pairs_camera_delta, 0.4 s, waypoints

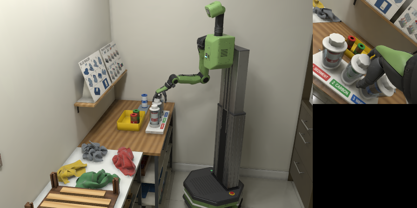R 28 -23 2645, -6 94 33, -100 -6 -3, 58, tips 15 0 124, 18 103 124, 6 44 74, -10 40 66. Base. Camera 1141, -1 -93 -37

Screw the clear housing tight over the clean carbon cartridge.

position x=+32 y=+2 z=+15 rotation rx=-0.6 ry=-3.2 rz=+1.3 grip=-14 thumb thumb_x=+0 thumb_y=+0 thumb_z=+0 index index_x=-4 index_y=-11 index_z=+2 middle middle_x=+0 middle_y=+0 middle_z=+0 ring ring_x=+0 ring_y=+0 ring_z=-1
